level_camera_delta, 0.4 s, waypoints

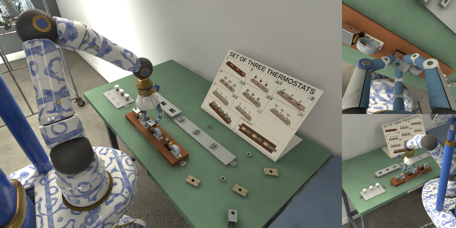R -98 641 704, 4 100 -2, 62 -4 -79, 24, tips 0 -19 145, 18 10 146, -18 10 146. Base. Camera 1559, -1 65 76, 100 2 0

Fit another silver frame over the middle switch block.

R500507499500500500485t500507497i487494494m513494495 B500500500
